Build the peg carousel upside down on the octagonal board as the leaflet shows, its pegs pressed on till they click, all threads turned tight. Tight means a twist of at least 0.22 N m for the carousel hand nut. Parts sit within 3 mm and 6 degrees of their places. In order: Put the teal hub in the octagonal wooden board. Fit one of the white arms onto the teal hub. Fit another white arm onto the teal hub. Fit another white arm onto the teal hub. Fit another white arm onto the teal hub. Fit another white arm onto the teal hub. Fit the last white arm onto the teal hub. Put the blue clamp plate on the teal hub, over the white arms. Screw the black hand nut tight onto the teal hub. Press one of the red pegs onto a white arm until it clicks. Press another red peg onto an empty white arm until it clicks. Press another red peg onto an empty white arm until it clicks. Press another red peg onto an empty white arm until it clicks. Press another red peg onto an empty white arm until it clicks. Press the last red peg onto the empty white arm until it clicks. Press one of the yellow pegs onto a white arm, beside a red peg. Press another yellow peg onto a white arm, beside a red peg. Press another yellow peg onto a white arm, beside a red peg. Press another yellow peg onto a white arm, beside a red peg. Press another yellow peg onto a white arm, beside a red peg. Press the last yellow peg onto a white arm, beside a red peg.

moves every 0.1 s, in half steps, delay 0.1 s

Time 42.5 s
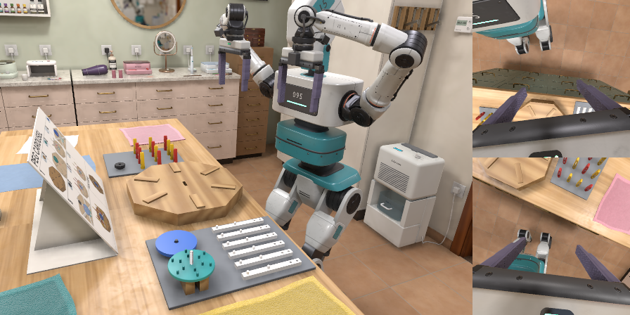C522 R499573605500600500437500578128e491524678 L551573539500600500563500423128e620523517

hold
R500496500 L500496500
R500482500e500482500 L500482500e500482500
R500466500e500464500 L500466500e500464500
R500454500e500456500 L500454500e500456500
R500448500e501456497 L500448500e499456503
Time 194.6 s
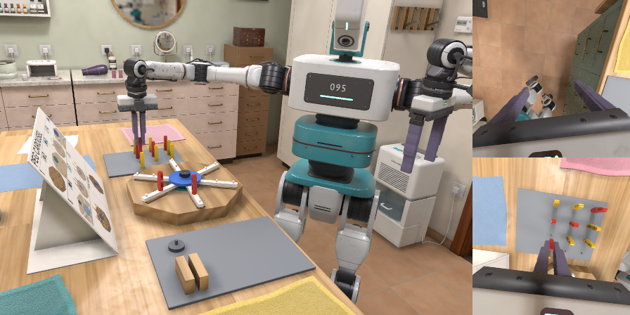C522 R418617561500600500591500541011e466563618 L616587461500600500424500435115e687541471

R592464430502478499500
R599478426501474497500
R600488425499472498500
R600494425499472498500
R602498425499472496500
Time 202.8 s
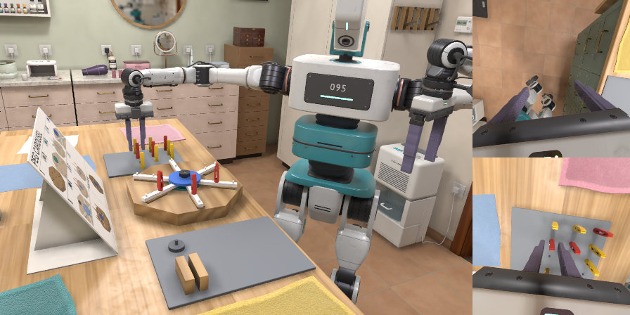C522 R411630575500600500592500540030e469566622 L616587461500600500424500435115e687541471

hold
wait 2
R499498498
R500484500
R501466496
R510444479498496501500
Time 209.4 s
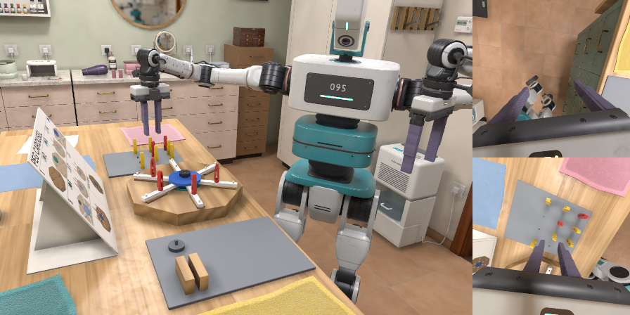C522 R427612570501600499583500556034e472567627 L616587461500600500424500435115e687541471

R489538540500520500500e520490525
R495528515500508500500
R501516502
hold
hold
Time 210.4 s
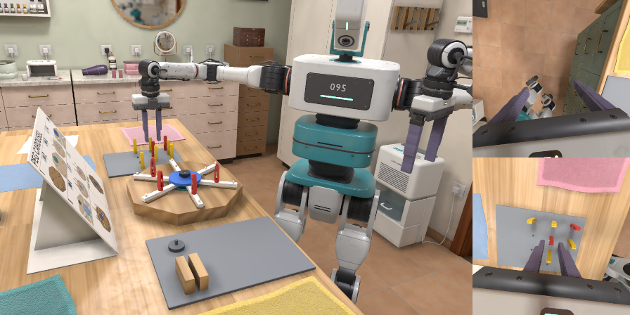C522 R425623581500600500591500540034e478565634 L616587461500600500424500435115e687541471

R499526498
R499516498500502500466
R500508500
hold
hold
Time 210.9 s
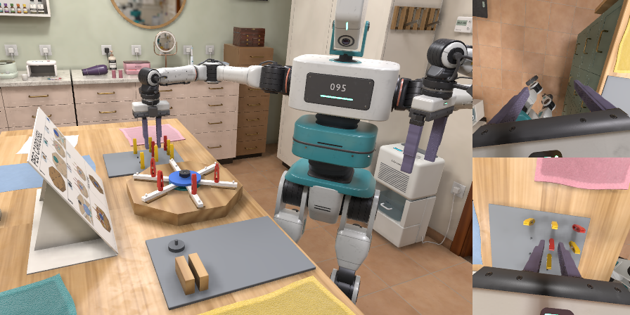C522 R425630580500600500592500540034e478564634 L616587461500600500424500435115e687541471

hold
hold
R500498500
R500486500
R500466500
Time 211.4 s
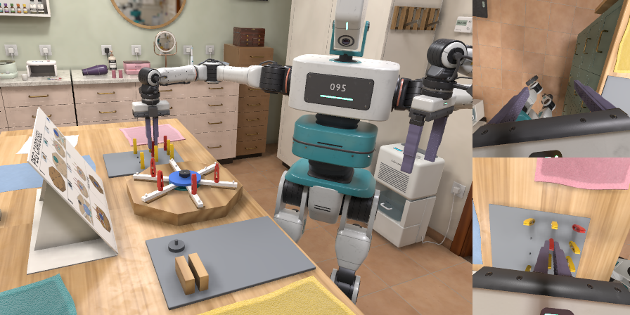C522 R425629581500600500592500540011e478564634 L616587461500600500424500435115e687541471

R504438494501502502500e496504495
R514416486500504500500e494492494
R538420465500512500500e491476493
R564442441502520499500e488472490
R582468426502524499500
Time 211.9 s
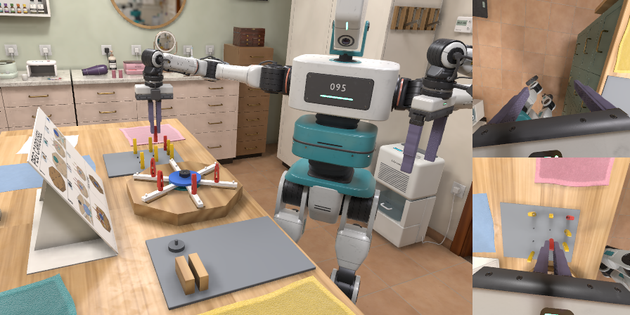C522 R430611575499600500594501533011e477562633 L616587461500600500424500435115e687541471

R588488419499528498500
R589498417499530498500
R591498416499530498500
R591498416499528498500
R589496417497528499500
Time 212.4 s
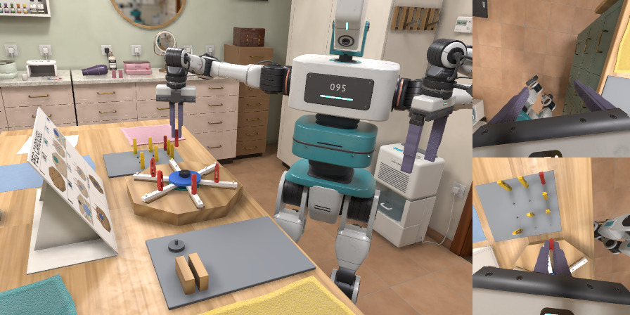C522 R454608553499600501600501508011e471559625 L616587461500600500424500435115e687541471

R589498417497530499500
R586500420499530498500
R573510431499526498500
R557522445497520499500
R531528469497512499500
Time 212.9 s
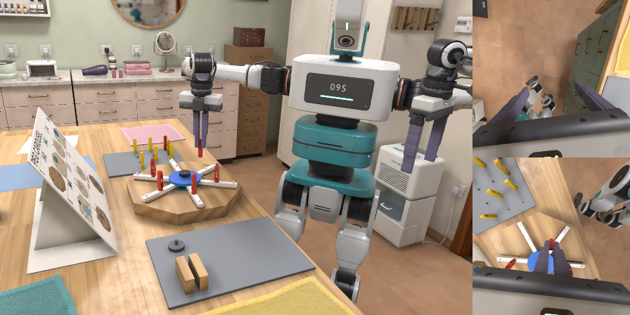C522 R476609532499600501599501483011e461557605 L616587461500600500424500435115e687541471

R511526490
R502516499
hold
hold
hold
hold
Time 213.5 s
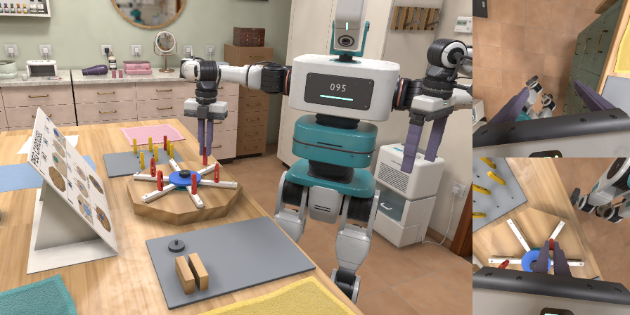C522 R479614530500600500598500479011e460558602 L616587461500600500424500435115e687541471

R502504499500502500500
R504510499
R502514499499504498500
R500516500499510498500
R500514500500518500500
R501512502500526500500
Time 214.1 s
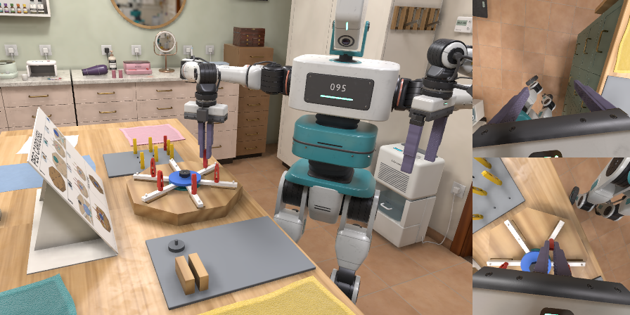C522 R479616529501600499597499475011e460558602 L616587461500600500424500435115e687541471

R501518502500532500500
R500522500502534499500
R500524500502532499500
R498526501500526500500
R498532501500518500500
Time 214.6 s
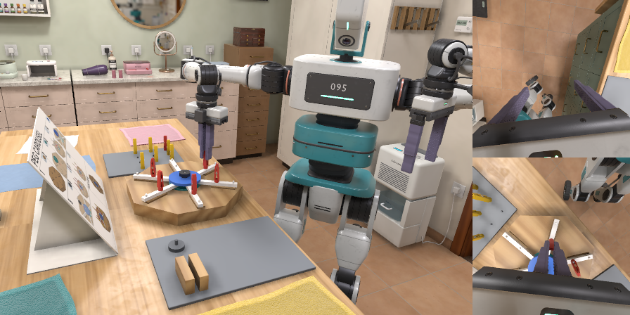C522 R480617530500600500586500449011e460558602 L617587461500600500424500435115e687541471

R500528500500510500500
R500516500
R500502500
R500500500
hold
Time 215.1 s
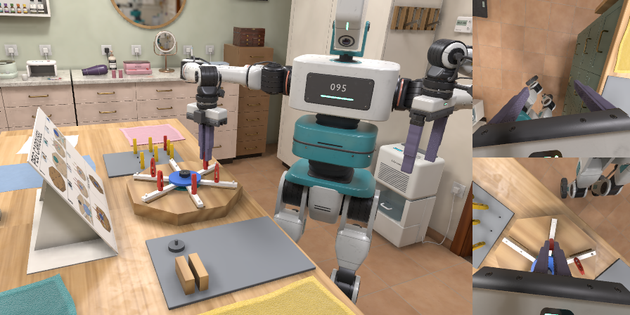C522 R479618530500600500582500442011e460559602 L616587461500600500424500435115e687541471

hold
hold
R500500500500500500515
hold
hold
hold
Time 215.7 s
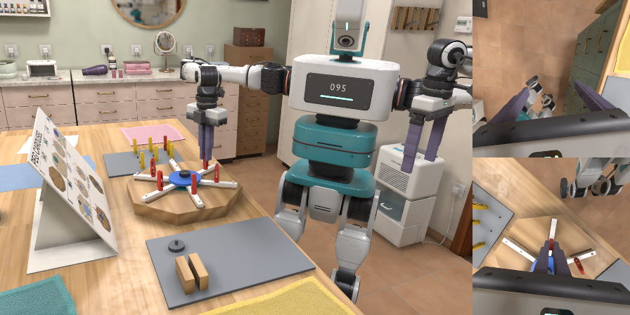C522 R479618530500600500582500442012e460559602 L616587461500600500424500435115e687541471

R500498500
R500486500
R500466500
R500438500
R496418506500498500508
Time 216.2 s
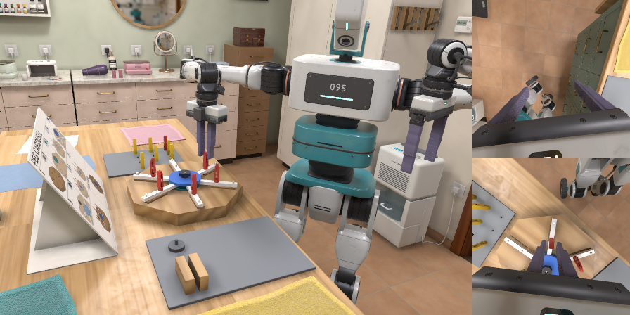C522 R479614530500600500582500442026e460558602 L616587461500600500424500435115e687541471

R475430537502492499500
R453458570502484499500
R439490590502472499500e537510597 Le500498500
R436512598500462500500e548516604
R435524596500456500500e556522597
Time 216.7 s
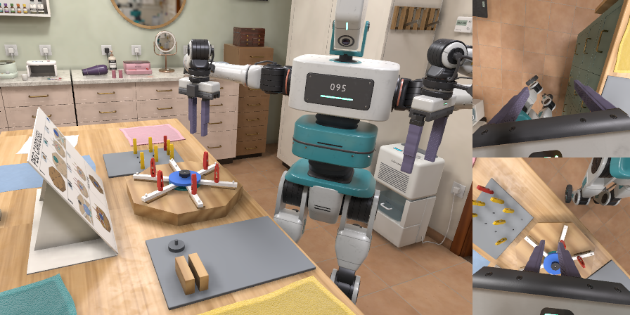C522 R471600543500600500588500453034e464557613 L616587461500600500424500435115e687541471

R436526598502454499500e560504589 Le500500500
R436524598502454499500e565478580 Le500500500
R434522599503454501500e563466569
R434522599501452502500
R433524597501452502500
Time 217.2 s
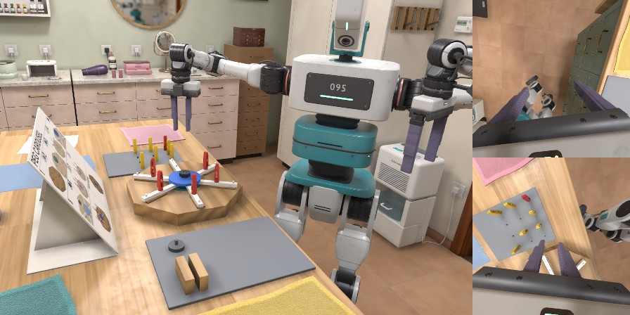C522 R453607569501600500600499492034e481556637 L616587461500600500424500435115e687541471

R433526597501452502500
R438528593501454502500
R449536576501462502500e523508517
R464544553501470502500e512512509
R481540528503482501500
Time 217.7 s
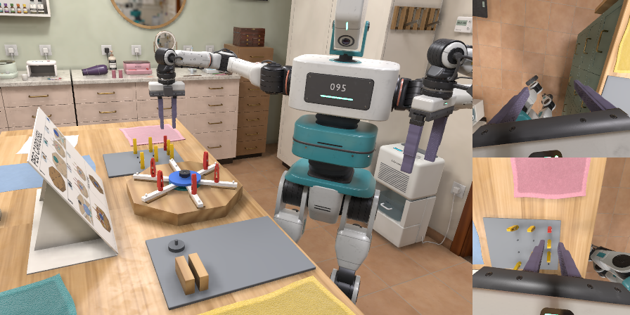C522 R436614594500600499594500533034e491556645 L616587461500600500424500435115e687541471

R493530509
R498516501500498500500
hold
hold
hold
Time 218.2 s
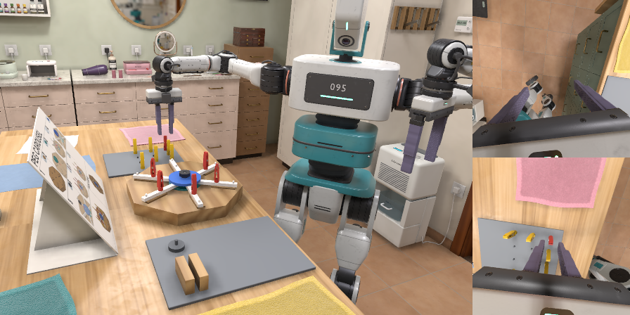C522 R434621598501600500591500541034e492557646 L616587461500600500424500435115e687541471

hold
R501510496
R502524493
R502534493
R501536497
R500528500
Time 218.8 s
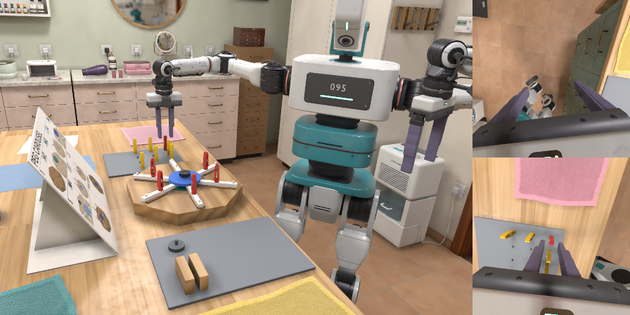C522 R434625597500600500591500541034e491557646 L616587461500600500424500435115e687541471

R500516500501498502466
R500508500
R500502500500500500500
hold
hold
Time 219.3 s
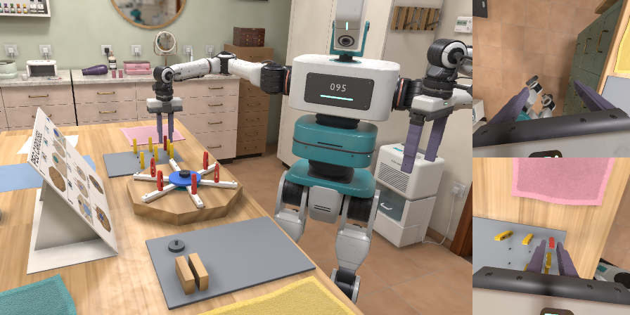C522 R434630597500600500591500542017e491557645 L616587461500600500424500435115e687541471

hold
R500498500
R500486500e503508503
R500468500
R501440496500502500500
R504418488500506500500
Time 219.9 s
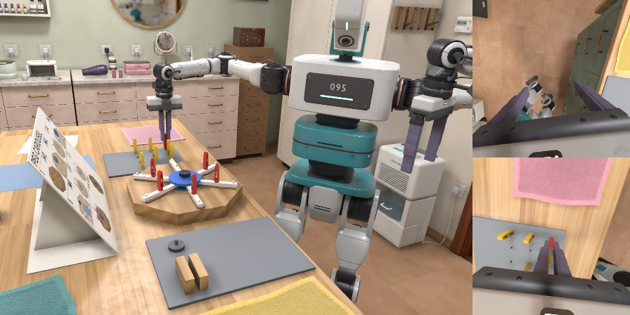C522 R434626597500600500591500542011e491558646 L616587461500600500424500435115e687541471

R512414464500510500500
R521426435500514500500e470478477
R529456409502516499500e458480466
R534486394499518498500
R534500390499518498500
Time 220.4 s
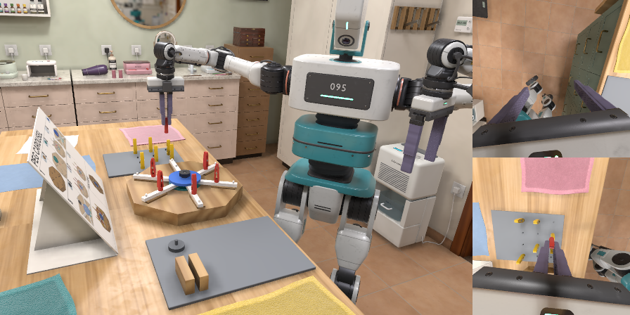C522 R438607584499600501595500532011e485553641 L616587461500600500424500435115e687541471

R534502390497518499500
R536500387498518501500
R536500387498518501500
R536502389500518500500
R534504394500518500500
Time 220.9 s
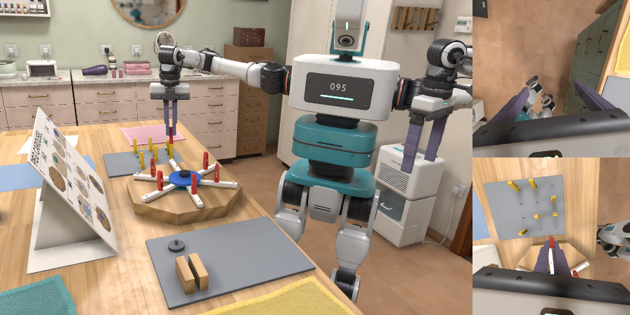C522 R448607553500600500599500515011e470554624 L616587461500600500424500435115e687541471

R527514411498516501500
R520526433498512501500
R512528462
R503524486
R502516499
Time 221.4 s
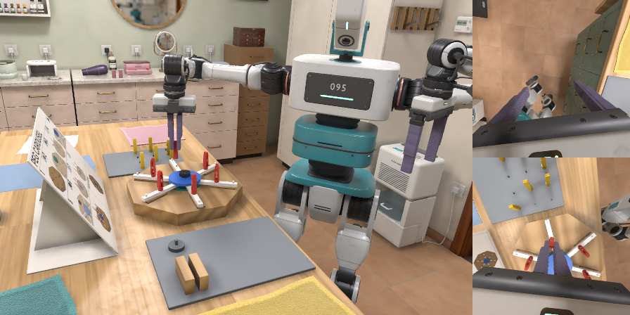C522 R454612532500600501600500503011e461558606 L616587461500600500424500435115e687541471

hold
hold
hold
R499502498493502498500
R500508494487502498500
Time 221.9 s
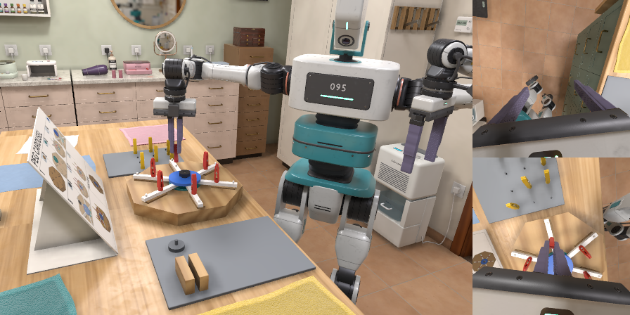C522 R455614532500600499600500503011e461558606 L616587461500600500424500435115e687541471

R501514496491498499500
R502516499497492499500
R502514499499482498500
R500512500500474500500
R500514500500468500500
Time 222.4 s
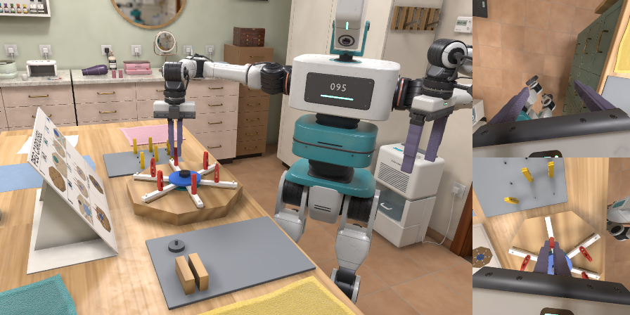C522 R455616531501600494599499512011e462557610 L616587461500600500424500435115e687541471

R500518500500466500500
R500520500500468500500
R500520500500474500500
R500524500500482500500
R500528500499488498500
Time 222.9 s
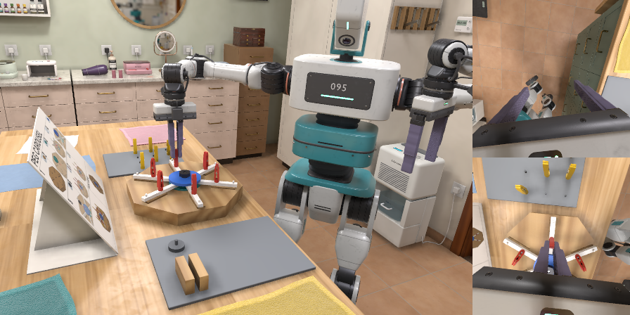C522 R455618531502600494593500537011e462557610 L617587461500600500424500435115e687541471

R500516500
R497504499501496497500
R497500499
hold
R500500500
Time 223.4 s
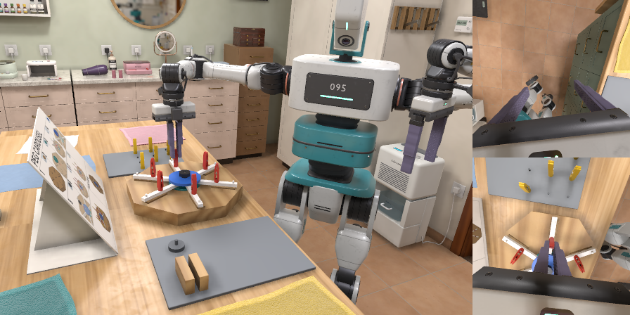C522 R455618531504600495591499541011e462557609 L616587461500600500424500435115e687541471

hold
R500500500500500500515
hold
hold
hold
R500498500
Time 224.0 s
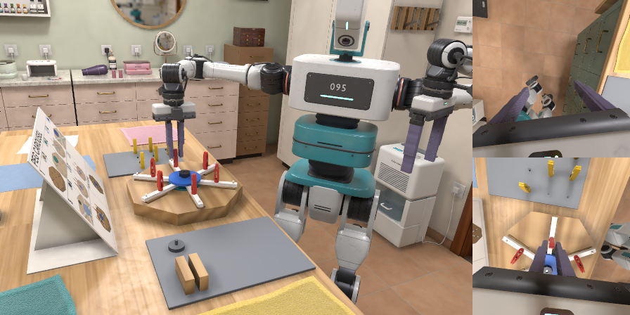C522 R455618531503600495591499541026e462557609 L616587461500600500424500435115e687541471

R500486500
R500470500
R500442500
R494422502500500500508
R465440521
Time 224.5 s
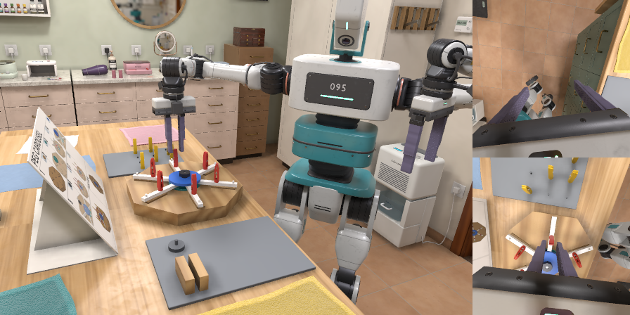C522 R455610531503600494591499541026e462557609 L616587461500600500424500435115e687541471

R434472541503500501500
R415508554
R410534556505500502500
R410548556506502504500
R417552552506502504500e502502512
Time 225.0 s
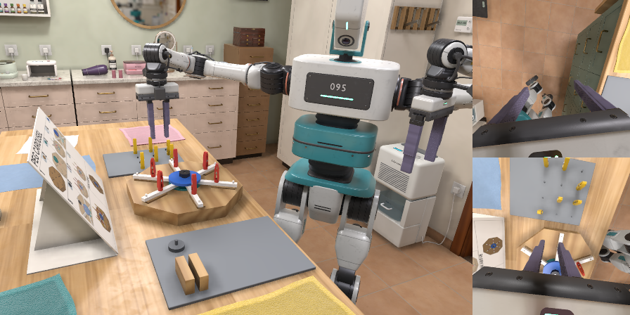C522 R438606542503600496591499541034e463556612 L616587461500600500424500435115e687541471

R432554542e501506508
R451552529503500503500
R472542517
R491530505
R498516501
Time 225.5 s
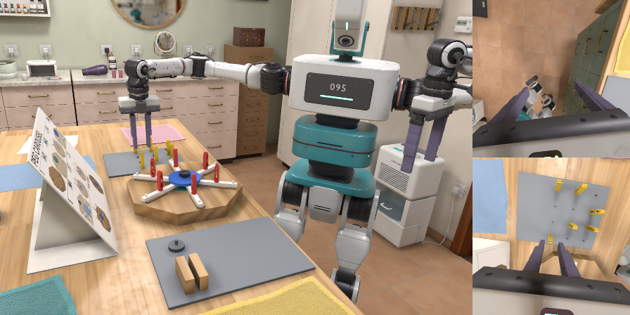C522 R422619552501600500591499541034e464556614 L616587461500600500424500435115e687541471

hold
hold
hold
R502510499
R501524497
